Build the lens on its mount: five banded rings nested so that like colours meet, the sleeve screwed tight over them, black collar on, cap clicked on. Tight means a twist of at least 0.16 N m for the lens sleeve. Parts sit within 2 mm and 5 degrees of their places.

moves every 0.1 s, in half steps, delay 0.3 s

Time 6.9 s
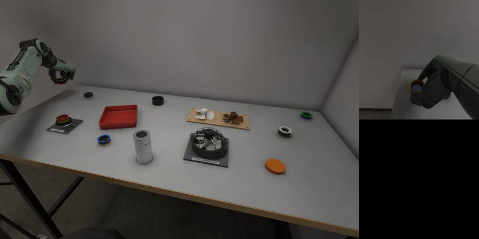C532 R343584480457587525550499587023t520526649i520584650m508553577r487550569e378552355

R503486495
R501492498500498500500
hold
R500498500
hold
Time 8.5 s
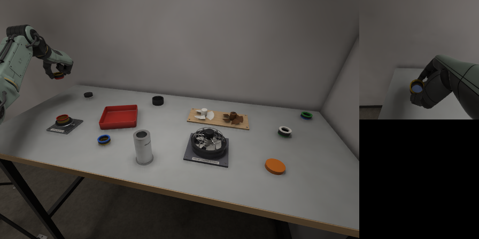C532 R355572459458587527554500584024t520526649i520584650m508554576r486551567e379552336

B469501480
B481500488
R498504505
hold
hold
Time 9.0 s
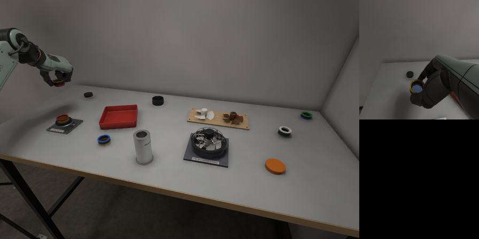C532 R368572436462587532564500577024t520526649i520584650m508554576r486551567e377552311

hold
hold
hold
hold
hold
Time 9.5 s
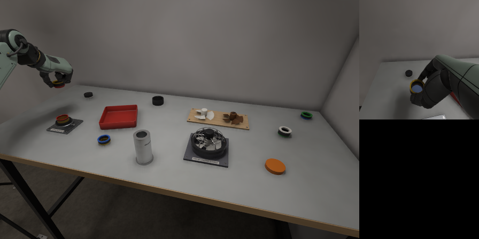C532 R368573437462587532564500577024t520526649i520584650m508554576r486551567e377552311

R515508481500492500500
R530518457500482500500
R540526441500476500500
R546532435500472500500
R548540434500468500500
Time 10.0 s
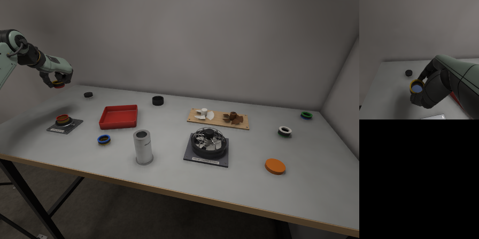C532 R369573435461587531562500578024t520526649i520584650m508554576r486551567e378552309

R546544438500468500500
R540542445500472500500
R535538452498478501500
R524528466498484501500
R514520478500490500500
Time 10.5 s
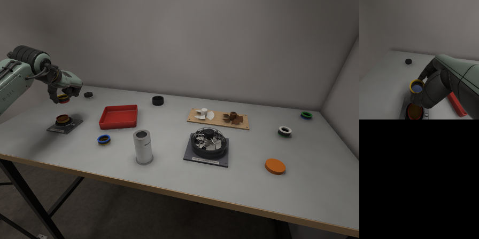C532 R381583417455587519538500592024t520526649i520584650m508554576r486551567e379554295

R507512488500494500500
R505506493499496498500
hold
hold
R500500500498500501500
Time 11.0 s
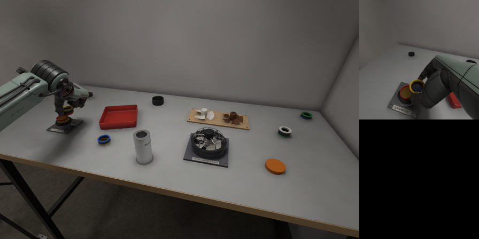C532 R387590408452587513525500597024t520526649i520584650m508554576r486551567e378554292

hold
hold
R486504502502500504500
R471506505504500509500
R467508505503500512500
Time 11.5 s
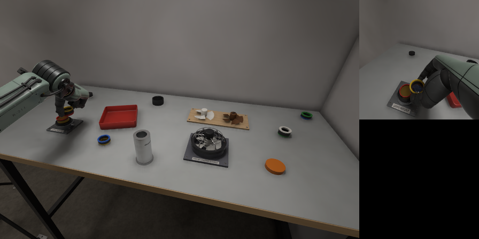C532 R387590408452587512524500597024t520526649i520584650m508554576r486551567e378554292

R470506506503500512500
R478510504503500507500
R486514502503500505500
R496512500
R500510500501500502500
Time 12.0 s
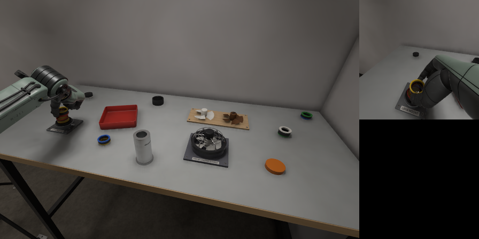C532 R380592409445583514524500597024t520526649i520584650m508554576r486551567e378554291

R502510499
R503508501
R503506501499500498500
R502504499499500494500
R497504499496500487500
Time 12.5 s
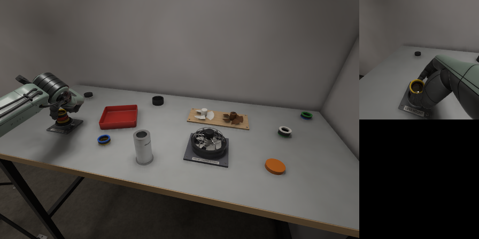C532 R378595409443581515524499597024t520526649i520584650m508554576r486551567e377554290

R494504501496500482500
R495502503498500486500
R498500501
hold
hold
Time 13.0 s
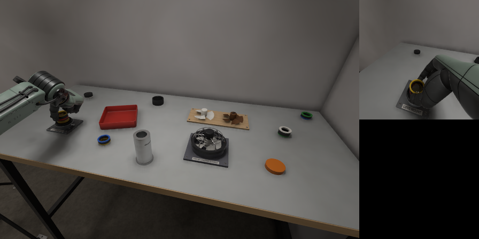C532 R378597409451586513524499597024t520526649i520584650m508554576r486551567e377554290

hold
hold
R499502498
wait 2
R499502498500502500500t500510498i501491498
R500500500t500503500i500497500
R498500501500502500500t500499500i500501500
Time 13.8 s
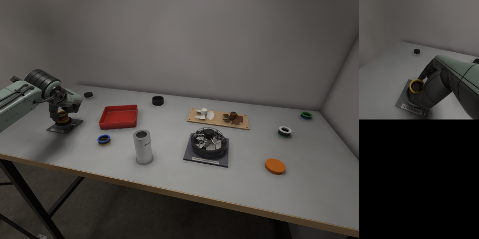C532 R378597409453587513524499597024t520526649i520584650m508554576r486551567e377554289

hold
Rt500499500
R500500500t500499500i500501500
R502494499t500497500i500503500
R502486499t500494500i500508500m500499504r500499504
R505470497500502500500t500492500i500510500m500499507r500499506
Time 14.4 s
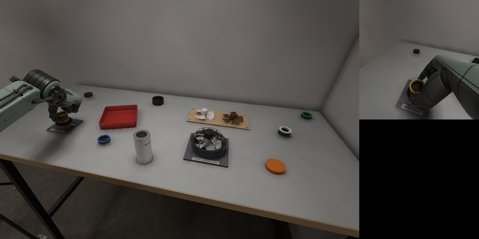C532 R378597409453587513525499597027t520524649i520586650m508554576r486551567e377554289

R515456495t500490500i500511500m500500507r501499506
R540454483498504501500t500492500i500508500m500500507r501499507
R568464467498506501500i500505500m500500506r500499506
R584480457498506501500m500499505r500499505
R590494452497504499500m500500503r500499503
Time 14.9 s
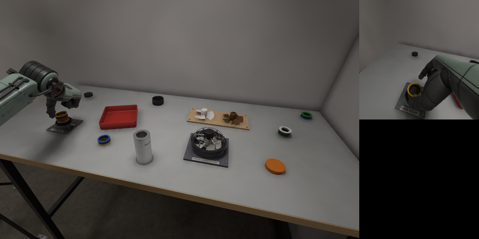C532 R381589408453587514527499596043t520514649i520598650m508553583r486550573e377554289

R592502451499506498500m500500502
R593508453499508498500
R593512453497508499500
R593514453499508498500
R593516453499508498500
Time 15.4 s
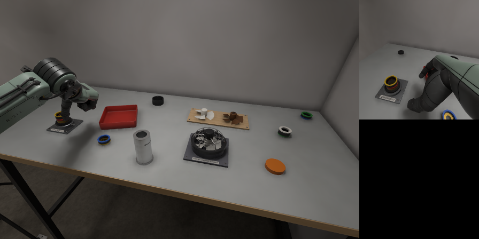C532 R407586395454587517534500594047t520511649i520601650m508553589r487548580e375554288

R588520453497508499500
R580528459496508497500
R566532466498508496500
R539532479
R514530493
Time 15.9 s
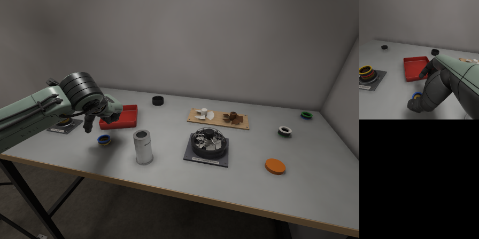C532 R432591382456588520541500591047t520511649i520601650m508553589r487548580e379554292

R503520501
R498512501
R498506501
hold
hold
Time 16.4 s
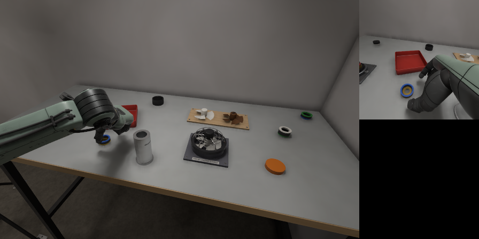C532 R437597379457588521543500590047t520511649i520601650m508553589r487548580e380554293

hold
hold
hold
R500498500
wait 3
R489514505t500503500i500497500
R478528510t500505500i500495500
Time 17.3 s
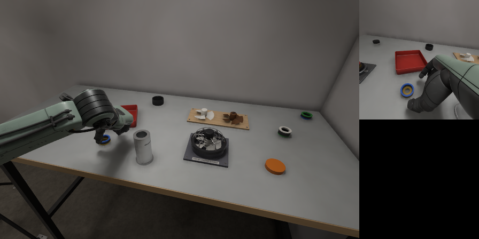C532 R437598379457588520543500590047t520511649i520601650m508553589r487548580e380554293

R474532510i500495500
R476528510t500504500i500495500
R478526509t500504500i500495500
R482522509t500504500i500495500
R489512505t500504500i500495500
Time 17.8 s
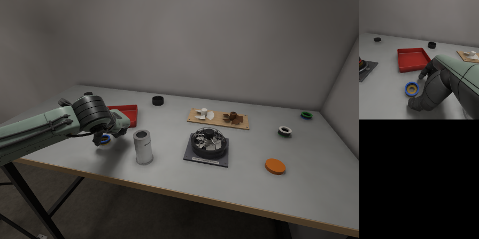C532 R432603382457588520543500590041t520515649i520597650m508553589r487548580e378554292

Rt500504500i500495500
Rt500504500i500495500
Rt500504500i500495500
Rt500504500i500495500
Rt500504500i500495500
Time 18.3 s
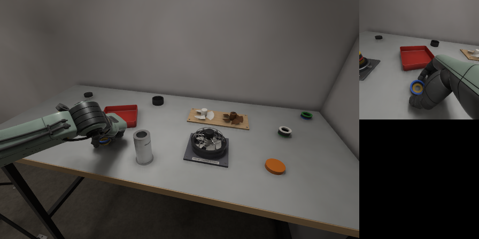C532 R429607383457588520543500590030t520521649i520588650m508553589r487548580e376554290

Rt500501500i500499500
Rt500505499i500495499m500500499r500500499
R500498500t500509498i501490498m500500496r500500497
R496476502t501513497i502487497r500500496
R489452505500496500500m500500496
R468446520500494500500t501513498i502487497m500500496r500500497
R444450536500492500500m500500496r500500497
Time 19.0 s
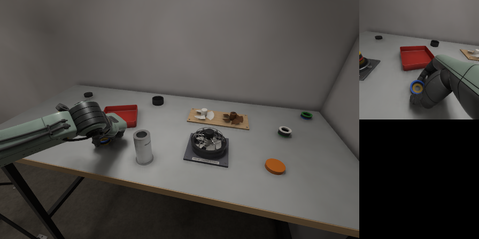C532 R429607383457588520543500590025t520525649i520584650m508553588r487548578e376554290

R424458546500490500500m500500496r500500497
R413462551501490502500m500500496r500501497
R410468553501488502500r500501497
R411472554501486502500m500500497r500501497
R417476554501488502500
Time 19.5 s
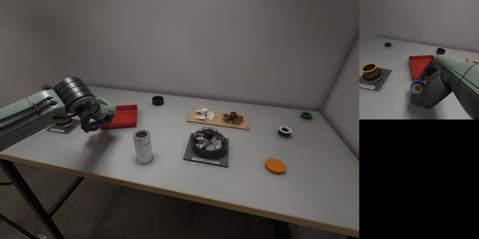C532 R415593391457589517537500593024t520525649i520584650m508553581r487548573e375554288

R425484547501490502500m500501498r500501498
R443490534
R462494523503496501500
R479496512m500500499r500502499
R490498507501498502500
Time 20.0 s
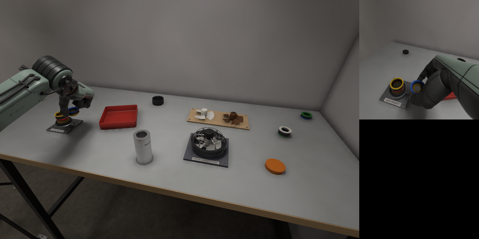C532 R392587405455588512526501596024t520525649i520584650m508553577r487550569e378554291

R495500504
hold
hold
hold
R486502502502500504500
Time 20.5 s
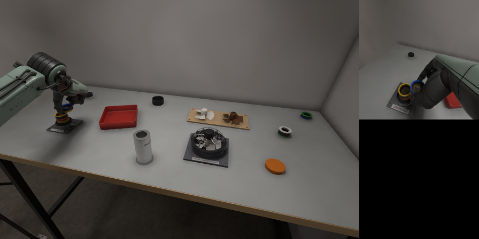C532 R388586407454588511525500597024t520525649i520584650m508554576r487552568e378554292

R470506506502500508500
R463508507503500510500
R464506508504500509500
R473510504502500508500
R486512502
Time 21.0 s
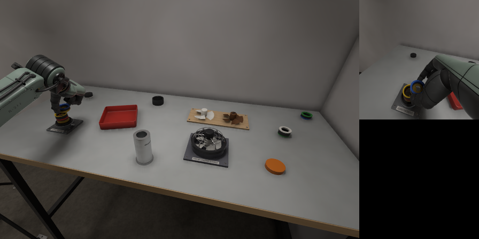C532 R382587409450586513525500597024t520525649i520584650m508554576r487552568e378554291

R494512501502500504500
R498512501
R502512499
R502508499
R503504501499500498500
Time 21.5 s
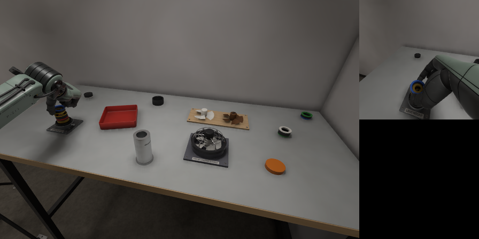C532 R378590409446583514524500597024t520525649i520584650m508554576r487552568e378554290

R503504501498500492500
R498504501498500486500
R494504501496500482500t502513498
R494502501497500488500
hold
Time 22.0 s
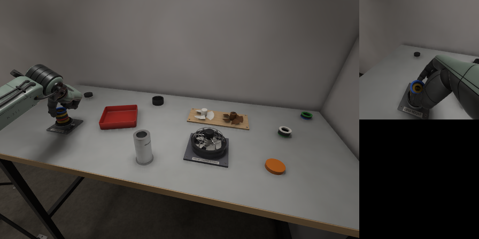C532 R378592409449585513524500597024t520525649i520584650m508554576r487552568e378554290

hold
hold
R500498500499502498500t500507499i500494499
Rt499500500i500499500
R500500500500502500500t500499500i500501500
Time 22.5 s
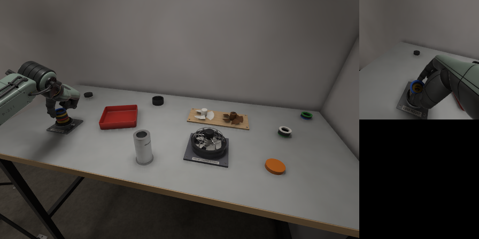C532 R378593409455589511524500597024t520525649i520584650m508554576r487552568e378554290

R500500500
Rt500499500i500501500
R500498500i500501500
R500494500t500495500i500505500m500500501r500500501
R502486499500502500500t500493500i500509500m500499506r500498505
R506468499500506500500t500491500i500511500m500498509r500499506
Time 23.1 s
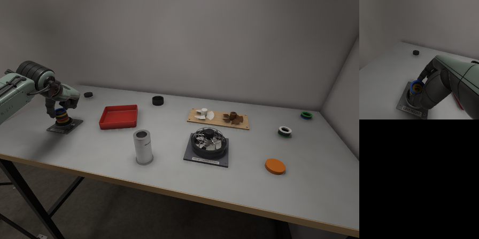C532 R378592409456589512526500597028t520523649i520585650m508554576r487552568e378554290

R508452503500512500500t500490500i500512500m500498509r500499506
R505446533501520502500t500489500i500511500m500500507r500499506
R499450563501526502500t500490500i500510500m500501505r500498505
R495466573500530500500t500494500r500498504
R494482570500534500500
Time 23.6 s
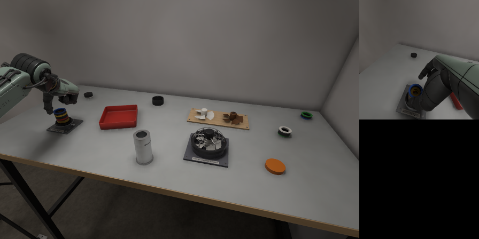C532 R379584411457589515533500594045t520512649i520600650m508551585r487551574e378554292

R493490563501536502500
R493492559503532501500
R495496545503524501500
R497498530500516500500
R500500518500510500500
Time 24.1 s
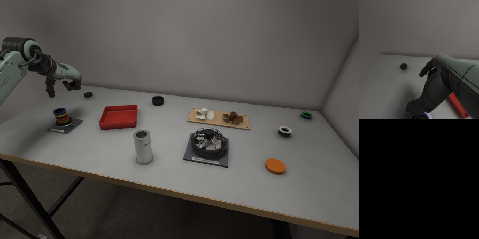C532 R378577428461588527558501582057t520504649i520608650m508553589r487548579e379553304

R498500510
R499500503500502500500
hold
hold
hold
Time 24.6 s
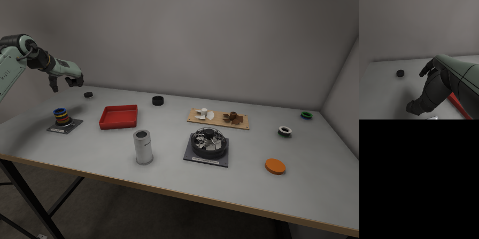C532 R377577437465588533569500573057t520504649i520608650m508553589r487548579e378552311

B500500498
B500500493
B500500486
B500500478
B500500471
B500500465
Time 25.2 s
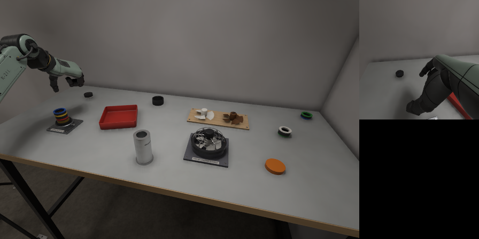C532 R379577437466588533570500572057t520504649i520608650m508553589r487548579e379552311

R502500499 B500500458
B500500452
R502500499 B500500448
B499500444
B499500440
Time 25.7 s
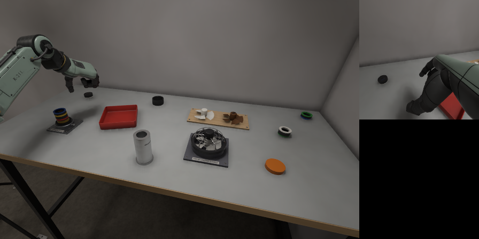C532 R401577434470588537579500561057t520504649i520608650m508553589r487548579e385552309

B500500437
B500500435
R501500501 B500500434
B500500434
B500500435
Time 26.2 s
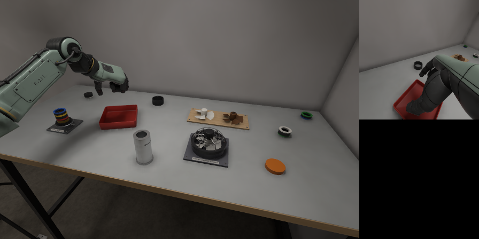C532 R434577425479588543590500544057t520504649i520608650m508553589r487548579e391552306

B499500436
B499500438
B500500441
B500500445
B500500450
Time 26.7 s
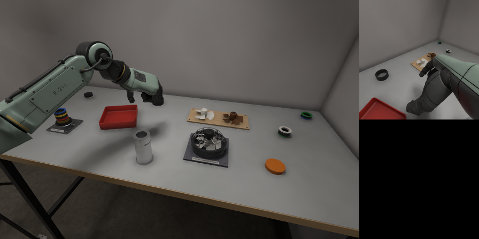C532 R470577405490588547598501520057t520504649i520608650m508553589r487548579e399552301

B500500455
B500500460
B499500467
B499500474
R498500501 B500500481
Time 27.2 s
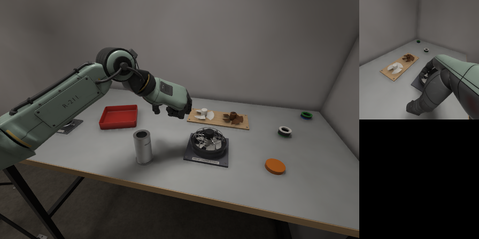C532 R497577380500588548600501498057t520504649i520608650m508553589r487548579e405552293

B500500488
R500500502 B500500495
R500500502 B505500496
B514500491
B524499485
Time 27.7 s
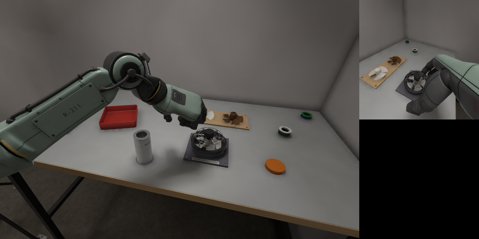C532 R505577370504588548600500490057t520504649i520608650m508553589r487548579e406552291

R508504502500500500500 B533499480
B541499477
R504502499 B547499471
B552498466
R500500498 B556498463
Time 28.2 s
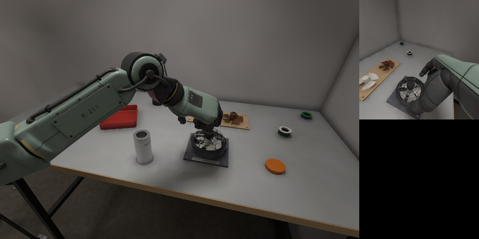C532 R522576366508588547599500484057t520504649i520608650m508553589r487548579e421552294

B558498462
B558498461
B557498462
B553498464
B548498467
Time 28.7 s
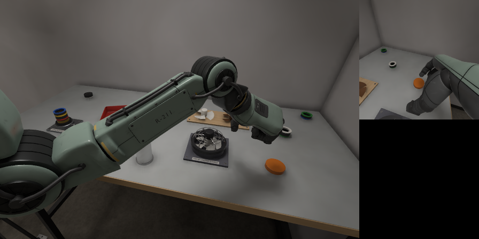C532 R558577354514588546596500472057t520504649i520608650m508553589r487548579e446552295

B542499473
B534499479
B525499483
R494498503 B516500489
hold
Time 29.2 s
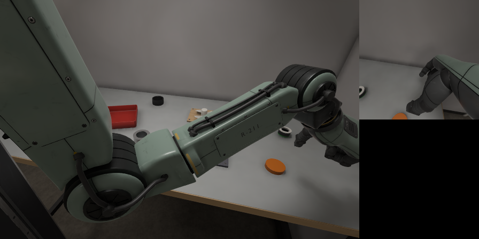C532 R595577337519588544591500460057t520504649i520608650m508553589r487548579e476552293

B501500502
B502500509
B505500517
B507500526
R504502502 B509500535
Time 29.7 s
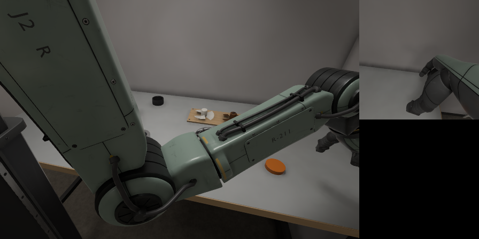C532 R603577333520588543590500457057t520504649i520608650m508553589r487548579e484552293

B511500542
R498498502 B512500548
B513500554
R500500502 B515501559
B516501563
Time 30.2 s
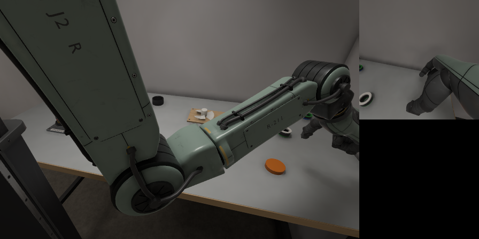C532 R602577350516588545594500467057t520504649i520608650m508553589r487548579e487552297

B517501564
B517501566
B517501568
B517501567
B517501565
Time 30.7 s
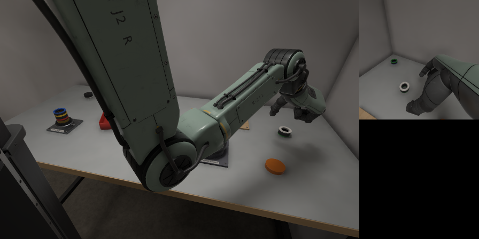C532 R592577384505588547599500489057t520504649i520608650m508553589r487548579e492552307

B516501562
B515501559
B514501555
B512501549
B511501542
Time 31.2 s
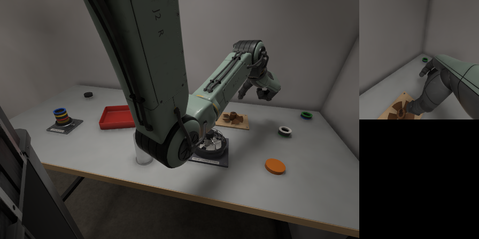C532 R572577419494588547599500514057t520504649i520608650m508553589r487548579e494552319

R501500498 B509500534
B507500527
B506500520
B504500512
R501500498
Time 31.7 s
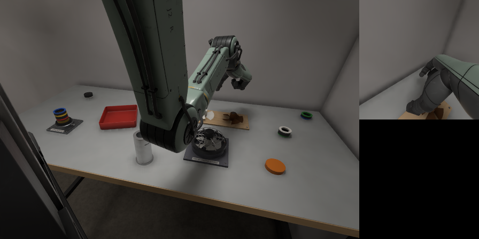C532 R553577440485588545595500531057t520504649i520608650m508553589r487548579e494552328

hold
hold
hold
hold
hold
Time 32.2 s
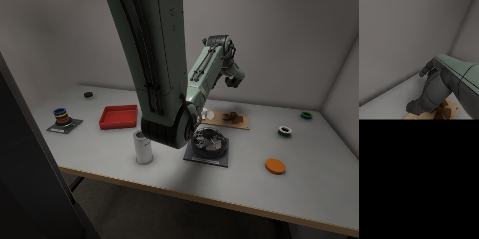C532 R548577444483588545594500535057t520504649i520608650m508553589r487548579e494552330

E510500
E534500
E567500
E597500
E614500
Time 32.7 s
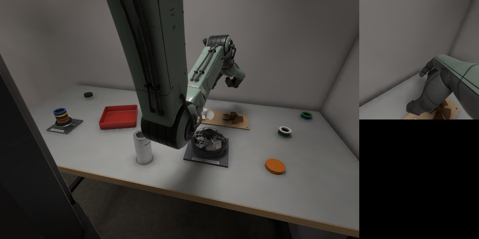C532 R549577444483588545594500535057t520504649i520608650m508553589r487548579e494552330

E613500
R498500501 E595500
E562500
hold
hold
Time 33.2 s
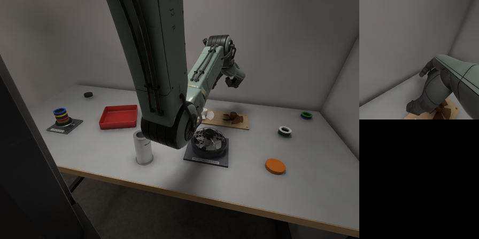C532 R549577444483588545594500535057t520504649i520608650m508553589r487548579e494552330

hold
hold
hold
hold
R525494493500508500500i500499500
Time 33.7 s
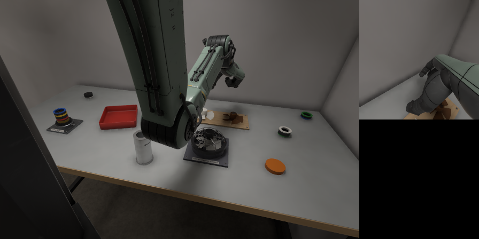C532 R548577444483588545594500535057t520504649i520608650m508553589r487548579e494552330

R552488486502514500500t500504500i500496500
R574486482502520502500i500495500
R588484479502524502500t500504500i500495500
R594482478502524500500t500504500
R593486476502526500500t500504500i500496500
R594488478502528500500t499500500i499500500
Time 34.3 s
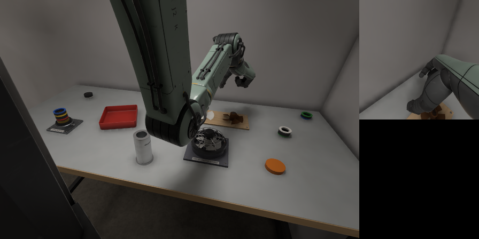C532 R561574441488587548597500523052t520507649i520603650m508553589r487548579e497552331

R594488478502530498500t499500500i500499500
R593492476504532497500t500501500i500501500
R593496476504530497500t500501500i500501500
R594498478502530498500
R594498480502532498500
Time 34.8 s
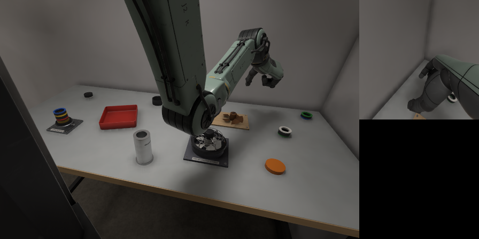C532 R588570435501586551600500497048t519510649i520601650m508553589r487548579e505549337

R594502480502530498500
R594504478502530498500
R594506478502528498500
R592506478504526497500
R582508480502524498500
